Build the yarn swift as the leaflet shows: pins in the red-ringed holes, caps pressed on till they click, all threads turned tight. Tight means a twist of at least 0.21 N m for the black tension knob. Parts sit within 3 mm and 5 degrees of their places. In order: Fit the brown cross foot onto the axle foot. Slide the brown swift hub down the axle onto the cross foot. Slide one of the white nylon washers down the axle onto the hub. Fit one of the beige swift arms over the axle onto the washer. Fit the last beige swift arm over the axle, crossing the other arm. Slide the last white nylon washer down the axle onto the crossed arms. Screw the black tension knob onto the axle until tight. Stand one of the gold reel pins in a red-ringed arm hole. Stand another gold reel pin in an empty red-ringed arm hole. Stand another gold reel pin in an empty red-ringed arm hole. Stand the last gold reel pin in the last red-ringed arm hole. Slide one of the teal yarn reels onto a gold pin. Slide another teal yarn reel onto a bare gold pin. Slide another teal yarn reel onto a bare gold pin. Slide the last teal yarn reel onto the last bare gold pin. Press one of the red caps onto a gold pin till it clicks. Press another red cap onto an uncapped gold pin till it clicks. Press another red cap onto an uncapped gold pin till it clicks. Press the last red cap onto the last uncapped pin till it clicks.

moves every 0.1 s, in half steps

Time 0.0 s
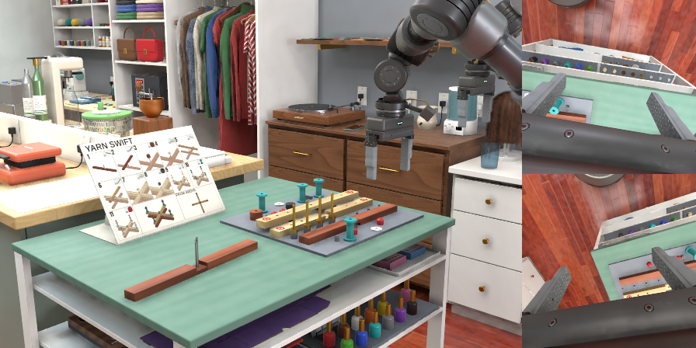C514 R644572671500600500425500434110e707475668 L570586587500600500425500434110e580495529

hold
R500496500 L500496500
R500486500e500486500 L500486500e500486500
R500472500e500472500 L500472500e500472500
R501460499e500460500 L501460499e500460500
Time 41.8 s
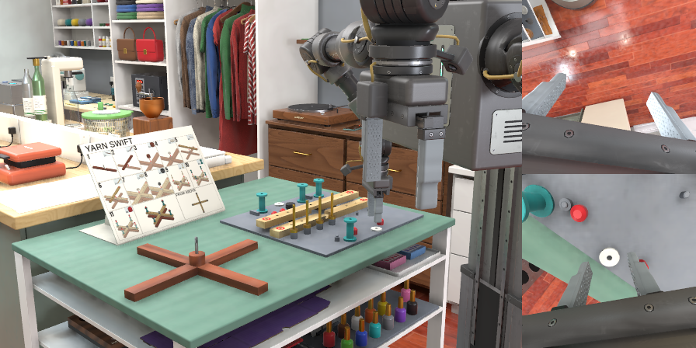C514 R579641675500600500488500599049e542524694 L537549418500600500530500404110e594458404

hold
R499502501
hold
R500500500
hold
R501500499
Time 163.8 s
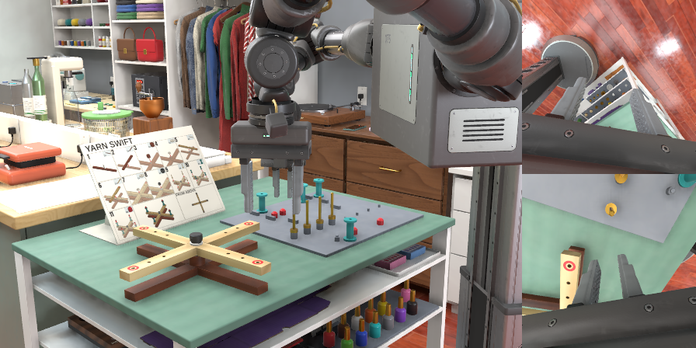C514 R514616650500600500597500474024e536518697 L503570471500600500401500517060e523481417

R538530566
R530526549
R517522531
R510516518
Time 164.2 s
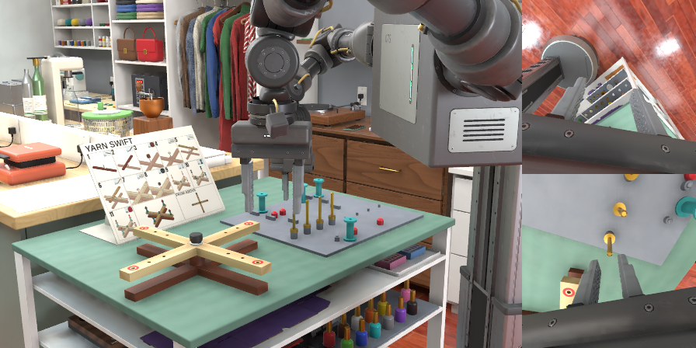C514 R520621659500600500597500474024e551520701 L503570471500600500401500517060e523481417

R504510507
R503506503
hold
hold
hold
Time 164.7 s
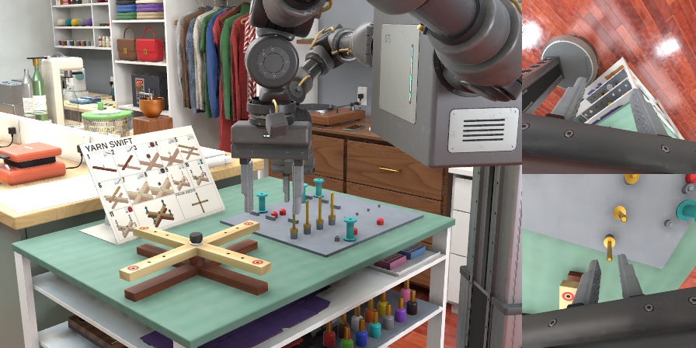C514 R520622660500600500597500474024e552520701 L503570471500600500401500517060e523480417

R500508500
R501520501499500499500
R503538503
R501552501e480518492
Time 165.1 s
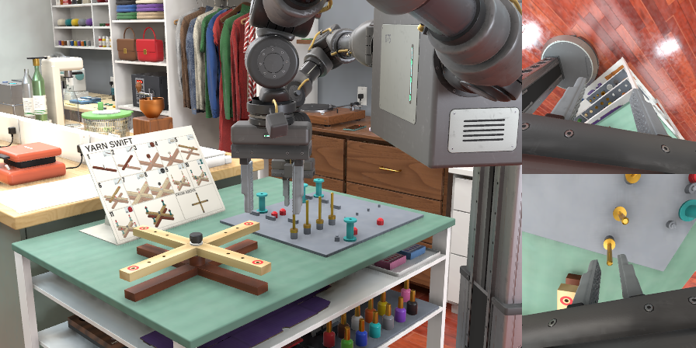C514 R521627660500600500597500474024e550521701 L503570471500600500401500517060e523480417

R501556501e477522492
R501554501
R499540499
R500526500
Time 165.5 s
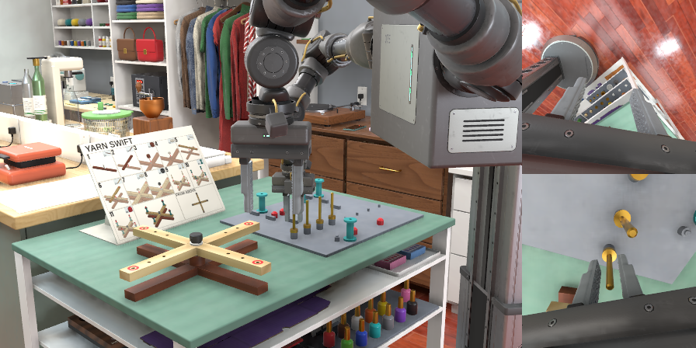C514 R521636660501600500597499474024e545525699 L503570471500600500401500517060e523481417

hold
hold
hold
R501500499500500500476
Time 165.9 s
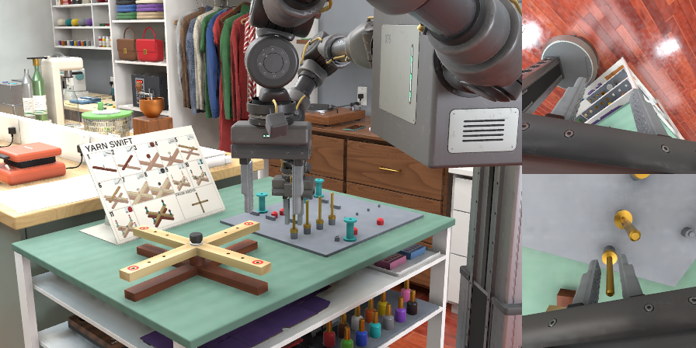C514 R521638660500600500597500474024e544526699 L503570471500600500401500517060e523481417

hold
hold
hold
hold
hold
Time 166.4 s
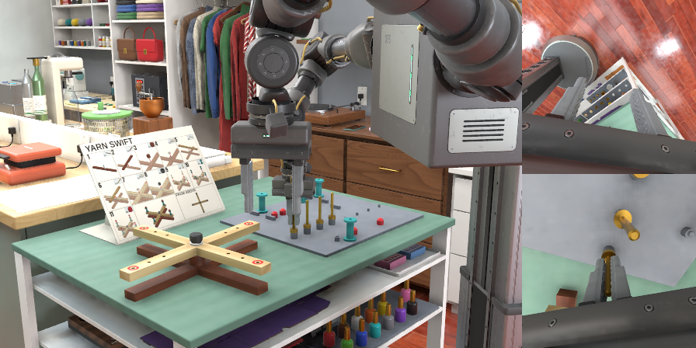C514 R521639660500600500597500474007e544526699 L503570471500600500401500517060e523481417

R500492500
R500482500
R499460499
R494434494
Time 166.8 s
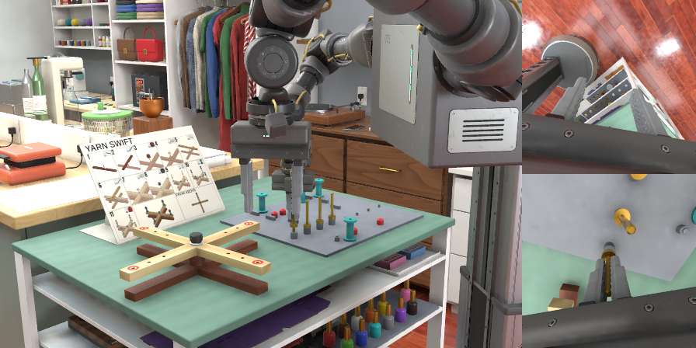C514 R520633660500600500597500474007e546524700 L503570471500600500401500517060e523481417

R482418482
R462416462
R443428444
R428444431501498499500
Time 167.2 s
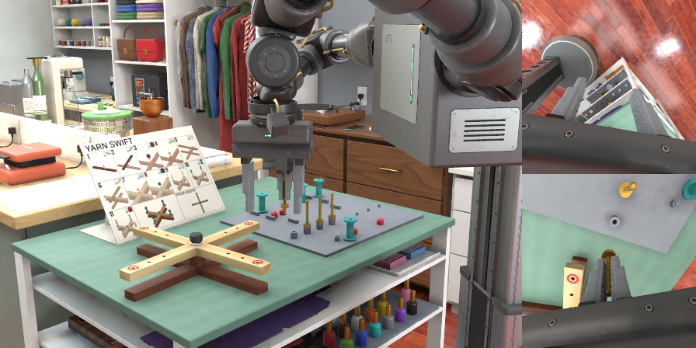C514 R512617652500600499597500474007e543521699 L503570471500600500401500517060e523481417

R421458424e385488454
R421468421e384484444
R419474420
R421480418500498500500
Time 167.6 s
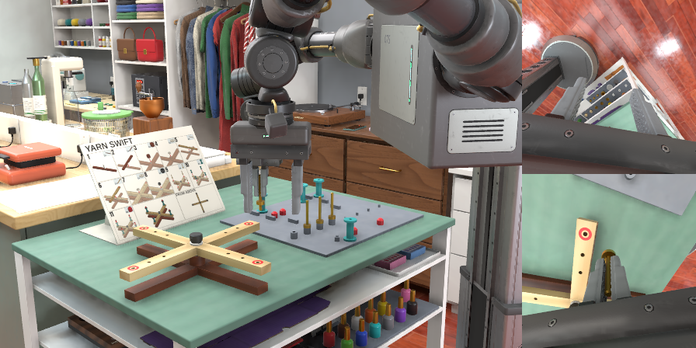C514 R496611636501600500597499475007e521519689 L503570471500600500401500517060e523481417

R419484417
R419488420
R416492420
R418494418e425490417
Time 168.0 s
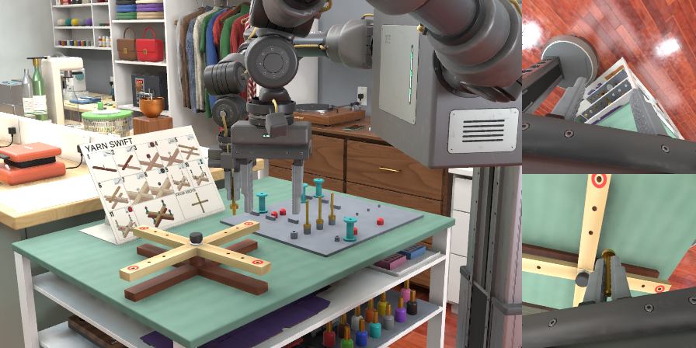C514 R481609622501600500597499476007e502518673 L503570471500600500401500517060e523481417

R418496418499498501500
R418496418
R419498420
R419498420e449496407
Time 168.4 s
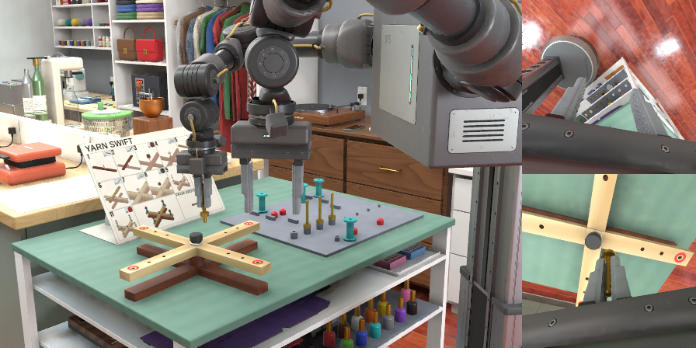C514 R463609604501600500597499477007e489517656 L503570471500600500401500517060e523481417

R418500418e452480396
R418502418e456484394
R419502420501498501500e463496390
R421504421e468508387
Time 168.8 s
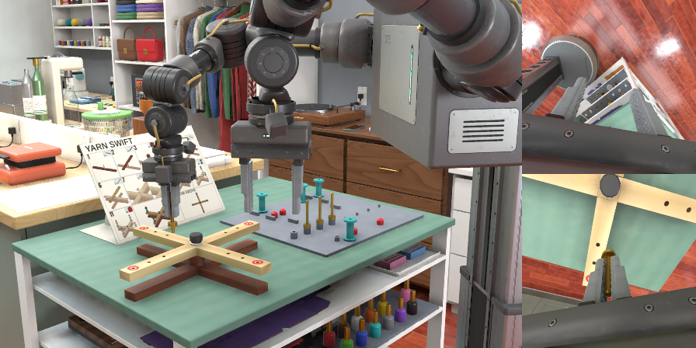C514 R446609587501600500597499478007e480515634 L503570471500600500401500517060e523480417

R421508424e477514381
R422512425e485520376
R433518434e495526380
R449520449
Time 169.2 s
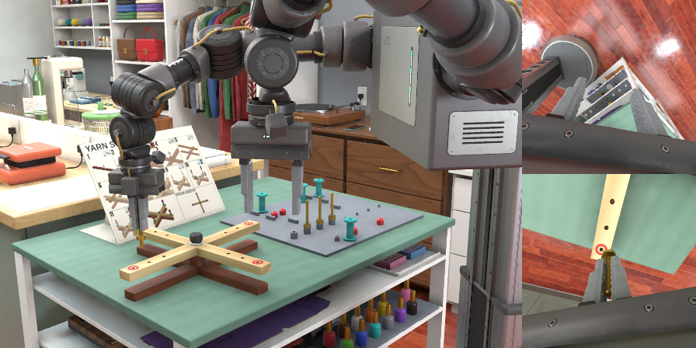C514 R431612573501600500597499478007e477519609 L503570471500600500401500517060e524481417

R465518465500498503500
R479520482
R489516492
R496512499
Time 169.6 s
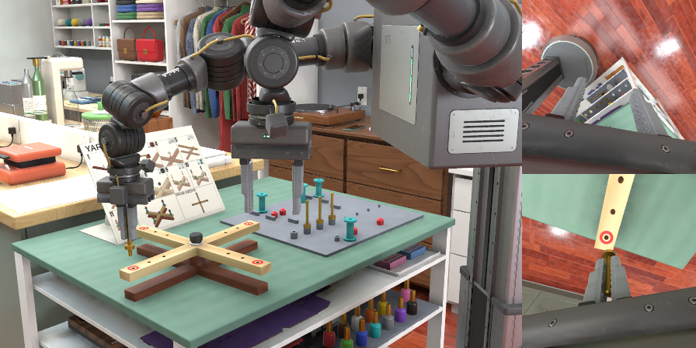C514 R427615569500600500598500479007e478523596 L503570471500600500401500517060e523481417

hold
hold
hold
R501510507
R503522514
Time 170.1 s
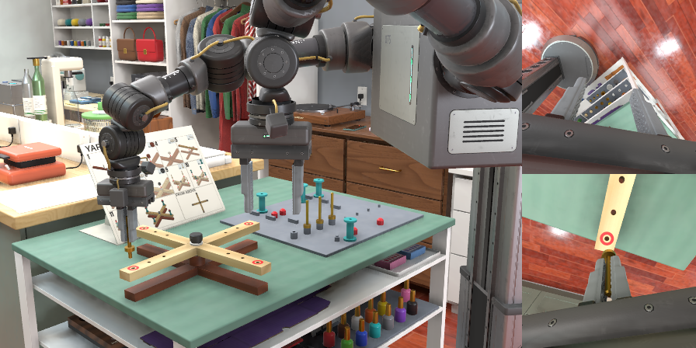C514 R427617569500600500598500479007e478524596 L503570471500600500401500517060e523481417

R503532517
R503532517
R503528511
R501520504
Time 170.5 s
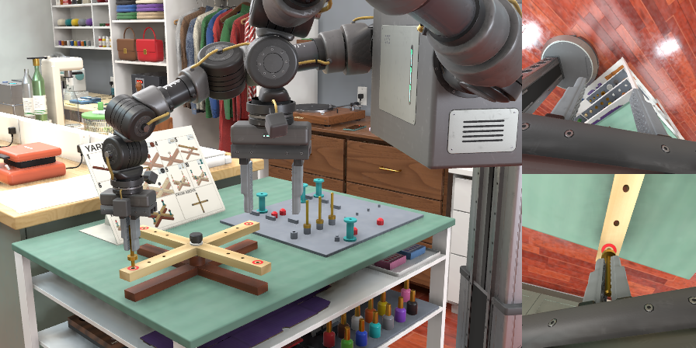C514 R427623572500600500598500478007e478528598 L503570471500600500401500517060e523481417

R500514500
R500510500
R500506500
hold
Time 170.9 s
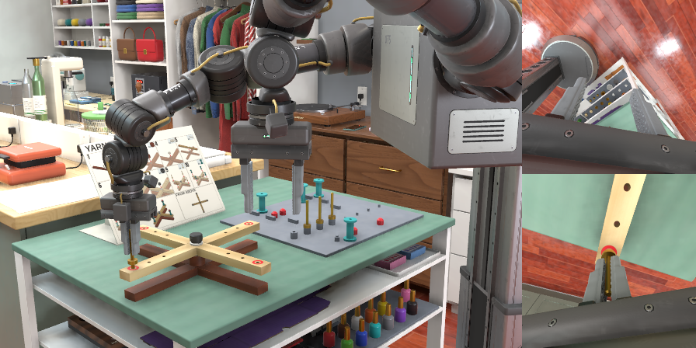C514 R427625572500600500598500478007e479530597 L503570471500600500401500517060e523481417

hold
hold
R500504500
R500512500
R500516500
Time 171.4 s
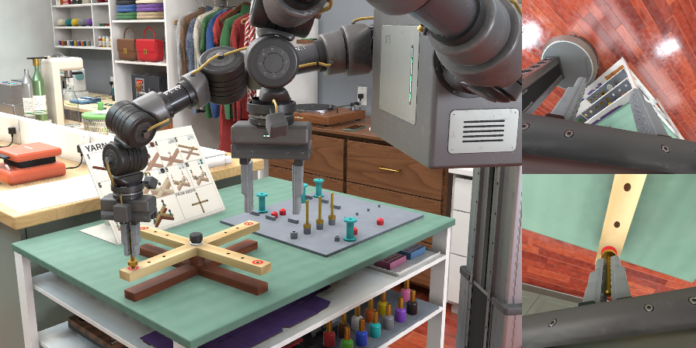C514 R427626572500600500598500479007e479531596 L503570471500600500401500517060e523481417

R500514500
R500510500
hold
hold
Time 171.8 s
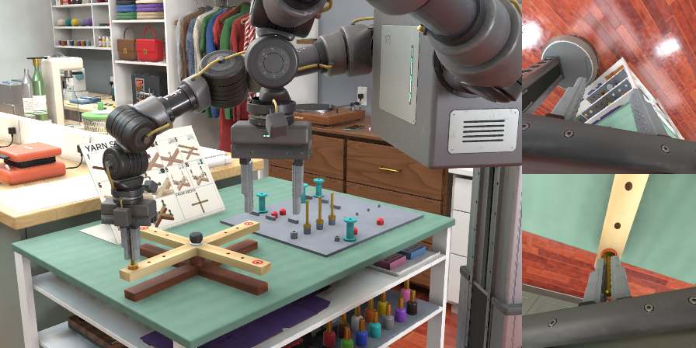C514 R427628572500600500598500478007e479533595 L503570471500600500401500517060e523481417

hold
R500502500500500500516
hold
hold
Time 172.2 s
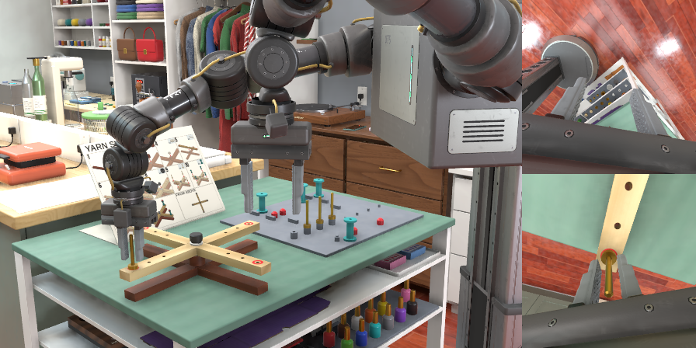C514 R427628572500600500598500478023e479533595 L503570471500600500401500517060e523481417

hold
R500496500
R500486500
R501472501
R501450501
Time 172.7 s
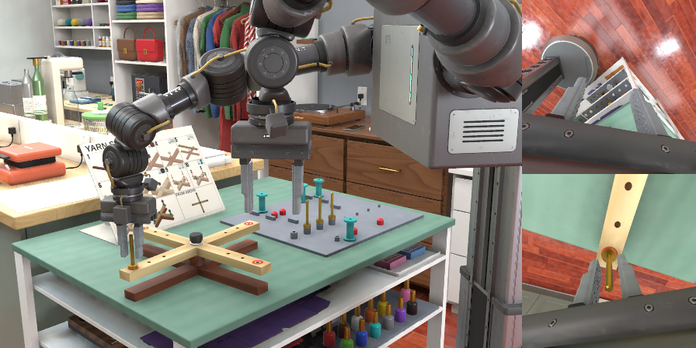C514 R427626572500600500598500478023e479531597 L503570471500600500401500517060e523481417

R501432501
R501434501
R509448508
R527466524
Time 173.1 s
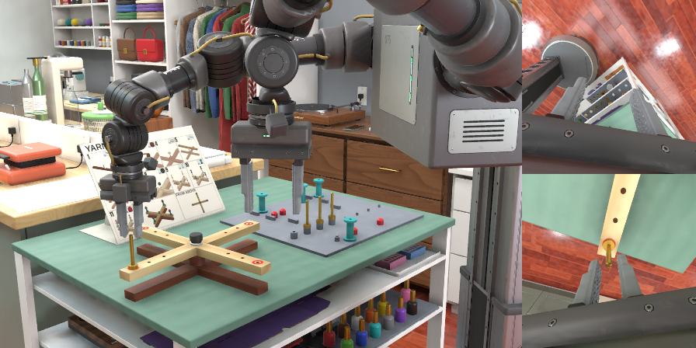C514 R428613573500600500598500478023e477522603 L503570471500600500401500517060e523481417

R545478545
R565490565499500499500
R579496576
R585500582
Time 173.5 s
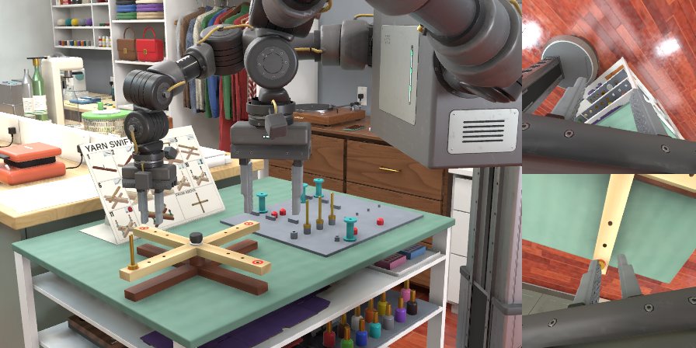C514 R440611584500600500598500478023e478518625 L503570471500600500401500517060e523481417

R585502579
R585506579e534498607
R585508579e539496600
R582510579
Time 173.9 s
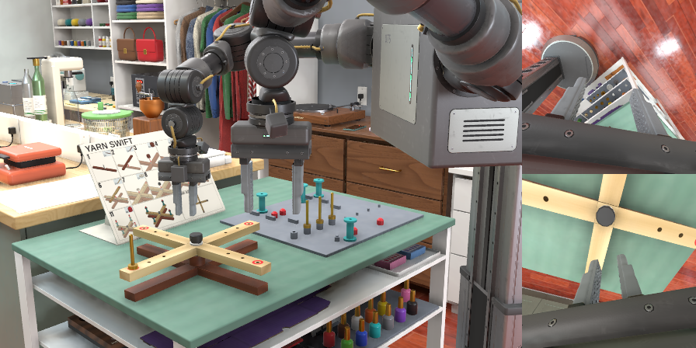C514 R457611600500600500598500479023e485517648 L503570471500600500401500517060e523480417

R584510580500498497500
R585508582
R584508580
R584508577500500500500
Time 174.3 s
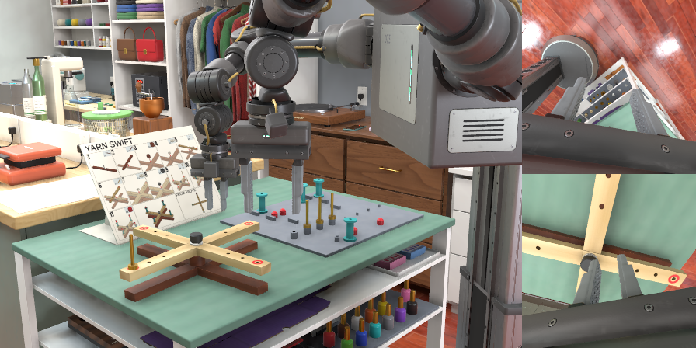C514 R471613614500600500598500479023e496518666 L503570471500600500401500517060e523481417

R584508577
R584508577e575498578
R582508579
R582508579501498499500
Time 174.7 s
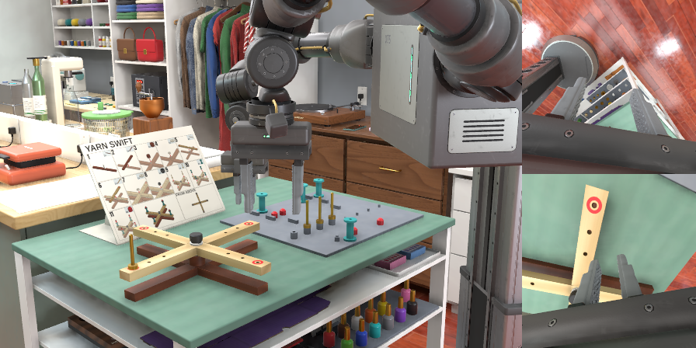C514 R490615632500600499598500479023e512519682 L503570471500600500401500517060e523481417

R582508579
R585510579
R585510579
R582512579
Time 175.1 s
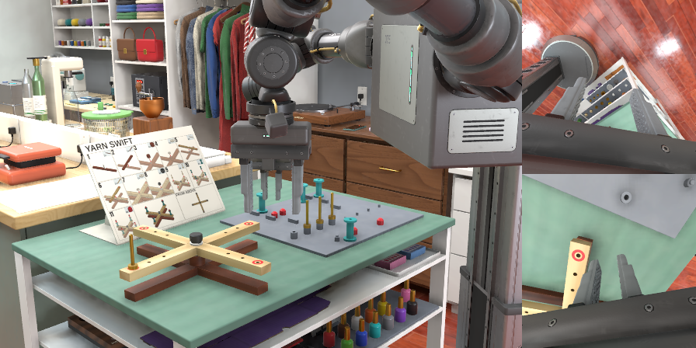C514 R507616648500600500598500480023e533520695 L503570471500600500401500517060e523481417

R581512577
R578514575500498500500
R571514568
R560514556500500500500
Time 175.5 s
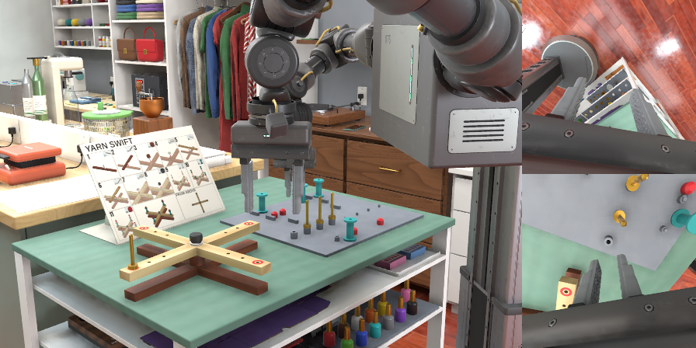C514 R523619663500600500598500481023e558520702 L503570471500600500401500517060e523481417

R545514542
R530512527
R518510518
R509508508
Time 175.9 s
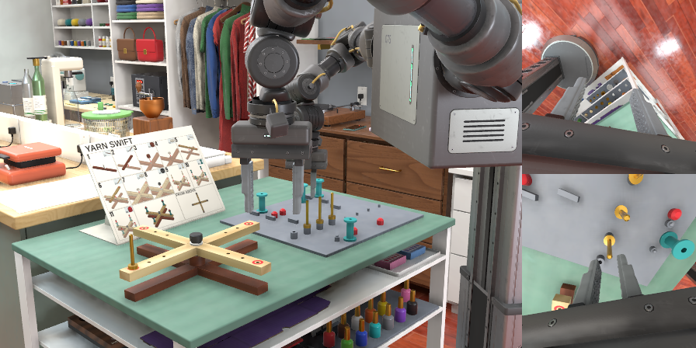C514 R530622669500600500598500481023e569519703 L503570471500600500401500517060e523481417

R503506503
R500502500
hold
hold
R500508500
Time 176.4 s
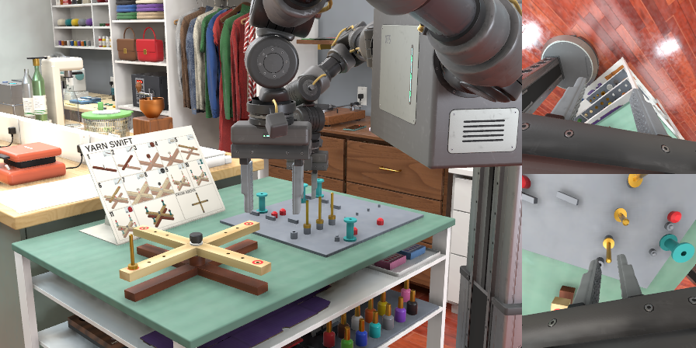C514 R531623670500600500598500481023e569519703 L503570471500600500401500517060e523481417

R500520500
R500538500
R499552501
R500556500
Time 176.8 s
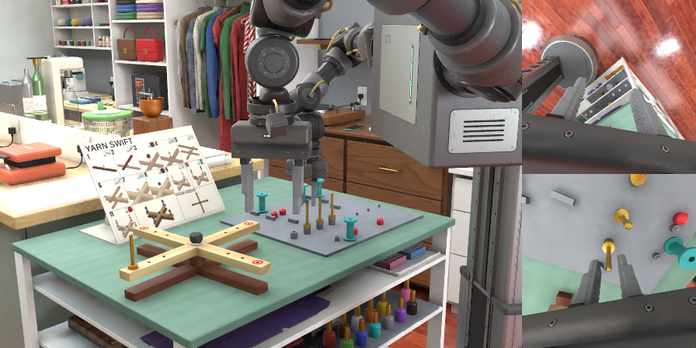C514 R531630670500600500598500481023e564520703 L503570471500600500401500517060e523481417

R500552500
R500538500
R500524500
R501512499
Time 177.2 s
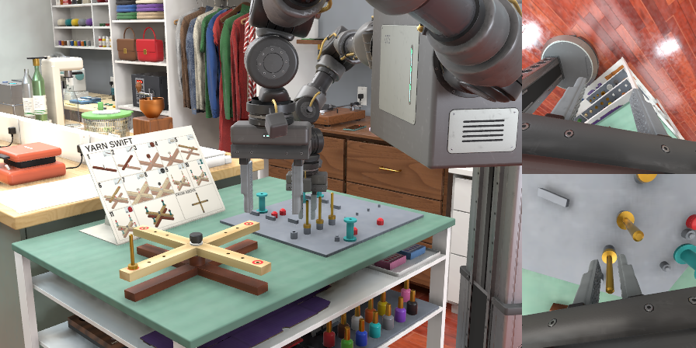C514 R530638670500600500598499481023e558522702 L503570471500600500401500517060e523481417

hold
hold
hold
R500498500500498500477
hold
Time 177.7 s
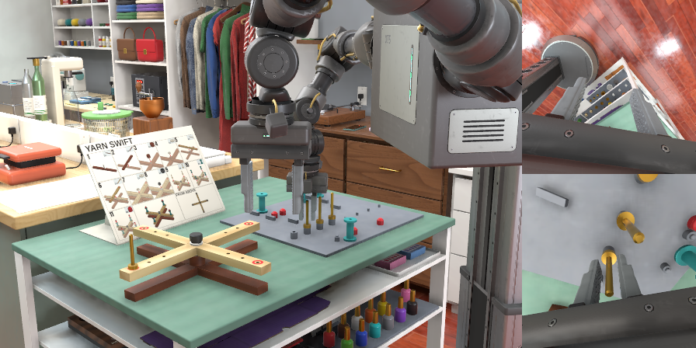C514 R531638670500600500598500482015e558522702 L503570471500600500401500517060e523481417

R500500500500500500500
hold
hold
R500500500
R500494500
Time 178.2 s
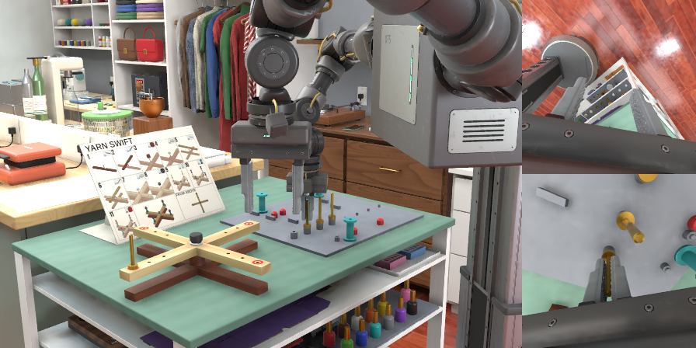C514 R531638670500600500598500481007e558522702 L503570471500600500401500517060e523481417

R500480500
R496458499
R490434496
R469424489
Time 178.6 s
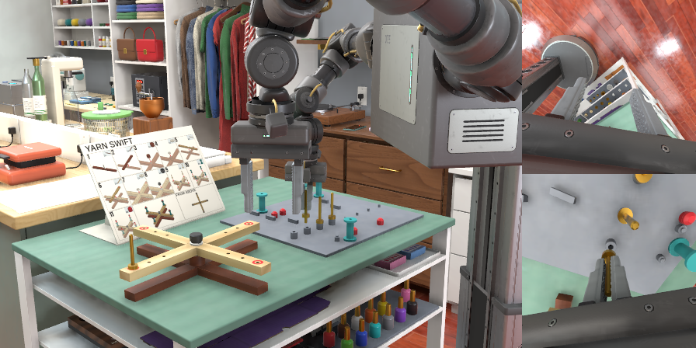C514 R529629670500600500598500481007e563520703 L503570471500600500401500517060e523481417

R438426480
R411440473
R395456469
R387468466500502500500
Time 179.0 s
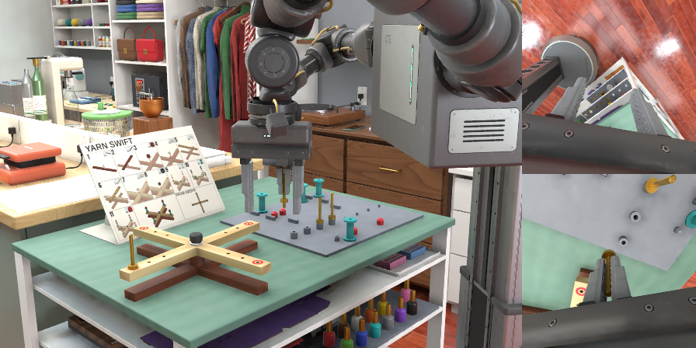C514 R511617664500600500598500481007e553520702 L503570471500600500401500517060e523481417

R387476466
R387480466
R387486466
R385490465
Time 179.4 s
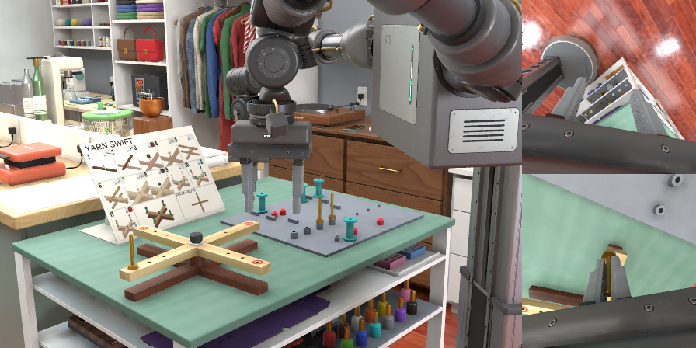C514 R488614658500600499598500480007e533521695 L503570471500600500401500517060e523481417

R385492465e401498447
R387494466e405494442
R387494466501502501500
R387496466
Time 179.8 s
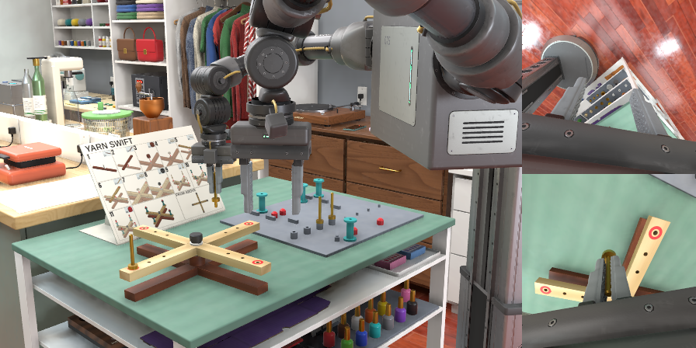C514 R465613651500600500598500480007e514520684 L503570471500600500401500517060e523481417

R387496466
R388498468
R387500466
R388502468
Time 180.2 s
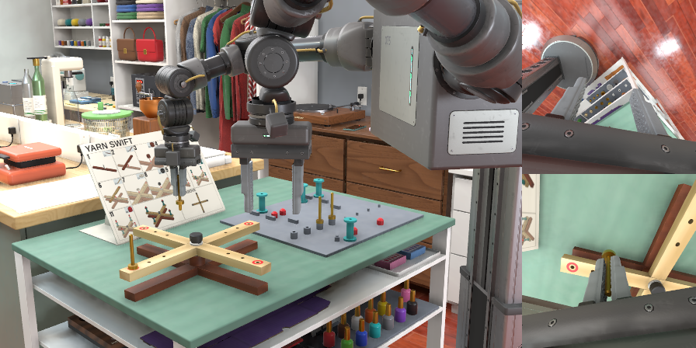C514 R445612645500600499598499480007e497521667 L503570471500600500401500517060e523481417

R392504469501502501500
R404506472
R424508478
R445510485
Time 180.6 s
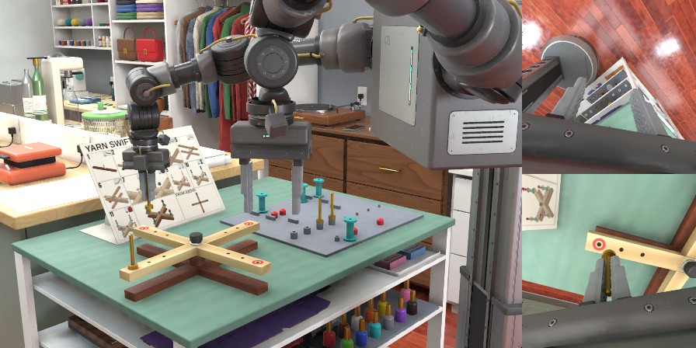C514 R424614639500600499598499479007e483525642 L503570471500600500401500517060e523481417

R466512492e471528401
R479508496e486524427
R489506500e494516460
R496504501e497508486
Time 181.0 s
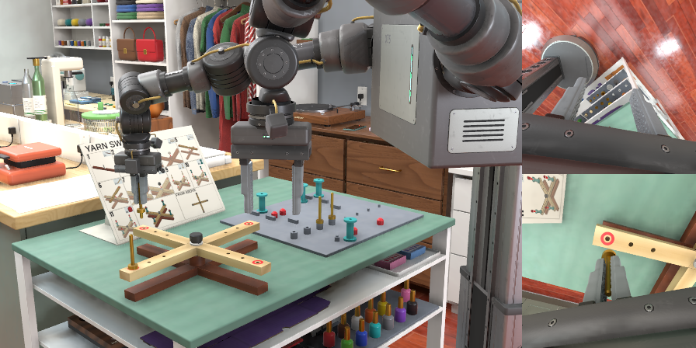C514 R420616638500600500598500479007e480530627 L503570471500600500401500517060e523481417

Re500502497
hold
hold
R503510506
R504522510
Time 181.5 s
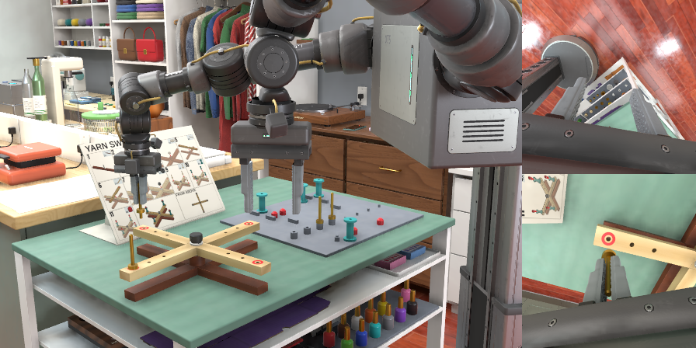C514 R420616638500600500598500479007e480530627 L503570471500600500401500517060e523481417

R506532514
R503532514
R503528508
R500520503
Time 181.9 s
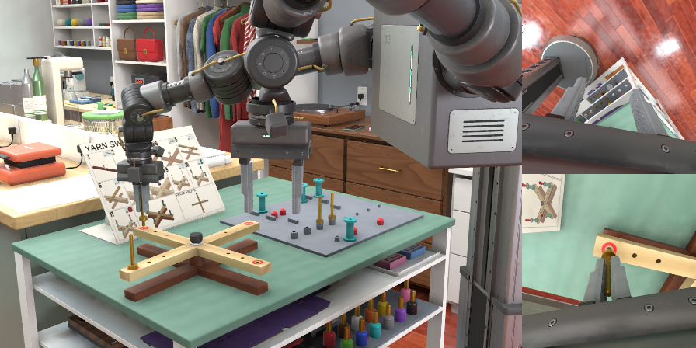C514 R421622641500600500598500479007e480535626 L503570471500600500401500517060e523481417

R500514500
R500510500
hold
R500502500
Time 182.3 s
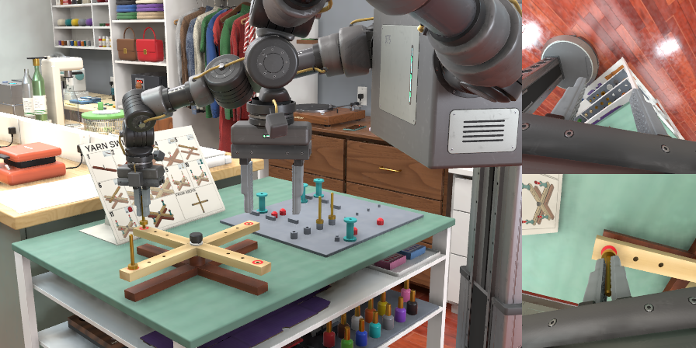C514 R421625641500600500598500479007e481537625 L503570471500600500401500517060e523481417

hold
hold
R501506499
R501512499
R500516500
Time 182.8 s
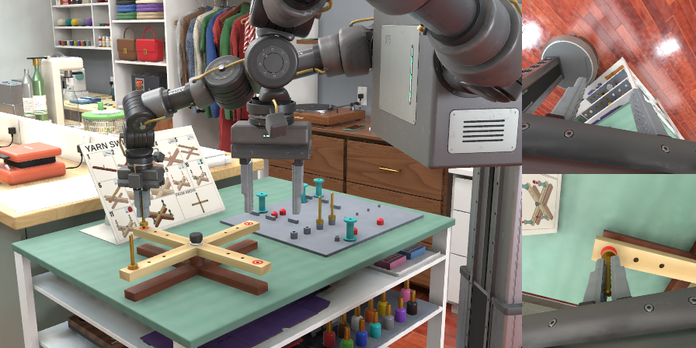C514 R421626641500600500598500479007e481538625 L503570471500600500401500517060e523481417

R500516500
hold
hold
hold
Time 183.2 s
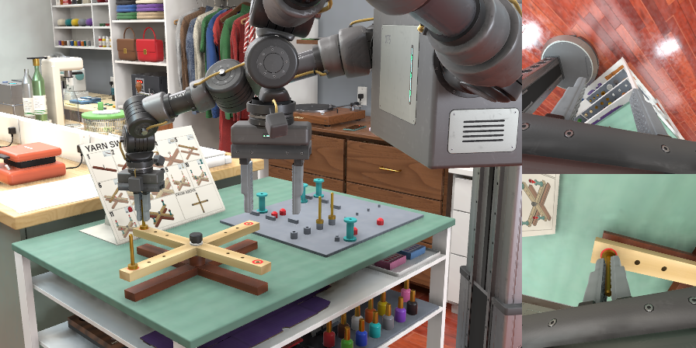C514 R421628641500600500598500479007e481539624 L503570471500600500401500517060e523481417

R500502500499500499516
hold
hold
hold
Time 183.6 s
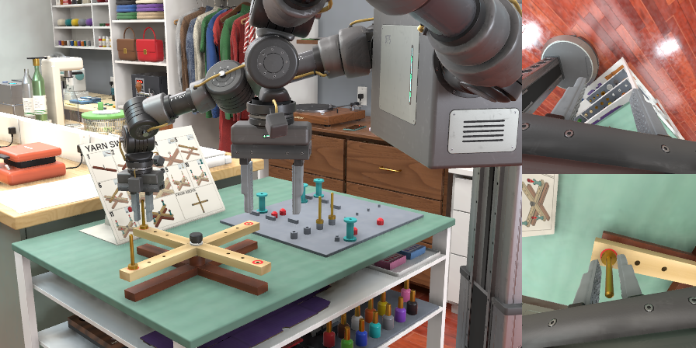C514 R421628641501600499598499479023e481540624 L503570471500600500401500517060e523481417

R501496501
R501486501
R500470500
R500446500
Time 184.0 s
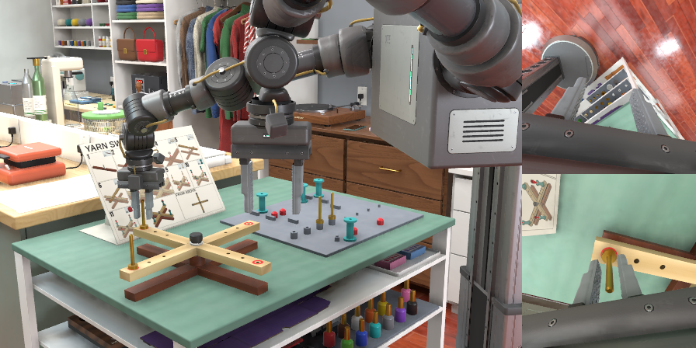C514 R421627641500600499598499479023e481538625 L503570471500600500401500517060e523481417

R503428500e496438535
R508428503e502430561
R520442506e513438581
R542462514e530454609
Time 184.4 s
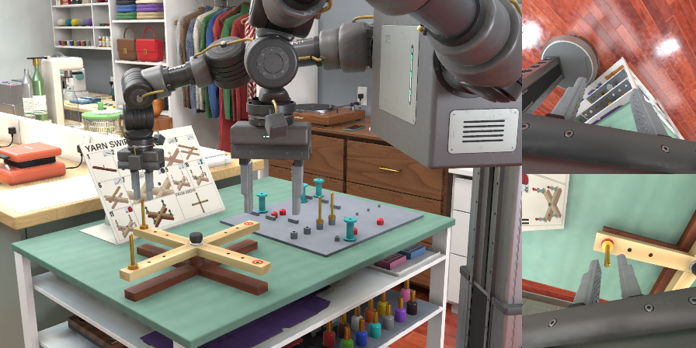C514 R422614641500600500598500479023e481525636 L503570471500600500401500517060e523481417

R561474521e544462623
R579484528500500500500e558464626
R598492532e570466620
R612498535e575478614
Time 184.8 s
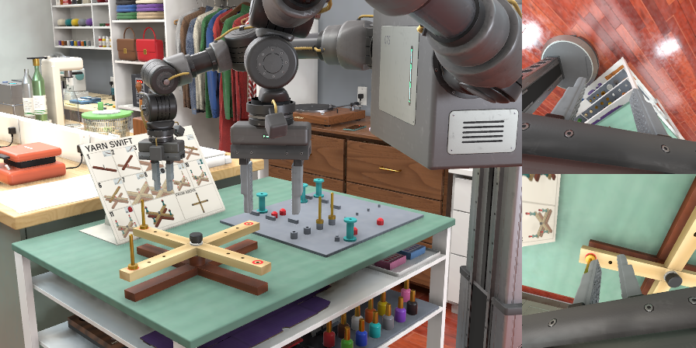C514 R437609646500600500598500479023e492518661 L503570471500600500401500517060e523481417

R616502536
R616508536
R616512536
R615512538
